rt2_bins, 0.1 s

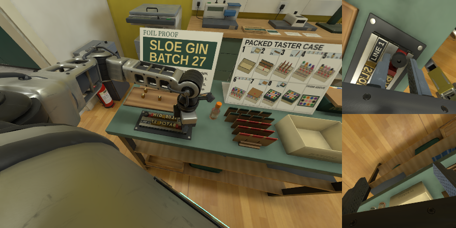R 286 -339 256, 0 0 -100, 0 100 0, 110. L 352 128 50, 0 0 -100, -80 -60 0, 30. Base. Head 31 52. Camera 104 39 454, 53 32 -79, 52 -85 0

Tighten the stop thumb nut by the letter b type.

0 128 128 128 128 128 128 0 128 128 128 128 128 173 186 128 128 128 128 128
